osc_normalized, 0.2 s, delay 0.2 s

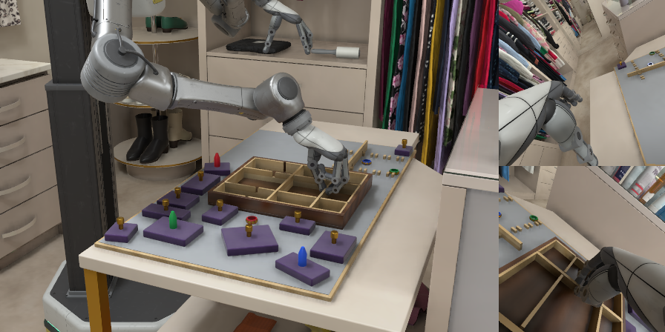R 533 -473 44, 0 2 -100, 95 -30 -1, 0, tips 18 44 133, 25 60 134, 5 58 132, -11 43 71. L 475 105 242, 0 0 -100, -100 0 0, 104, tips 9 10 133, 25 -112 135, 6 -113 135, -11 -113 131. Base. Camera 367 -1716 563, 0 94 -35, 100 0 0

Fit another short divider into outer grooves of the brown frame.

[0.000, -0.002, -0.006, 0.000, 0.000, 0.000, 0.74, -0.034, -0.191, 0.049, -0.001, 0.097, 0.025, -0.008, 0.085, 0.021, 0.000, 0.000, 0.000, 0.000, 0.000, 0.000, 0.000, 0.000, 0.000, -1.00, 0.000, 0.000, 0.000, 0.000, 0.000, 0.000, 0.000, 0.000, 0.000, 0.000, 0.000, 0.000, 0.000, 0.000, 0.000]
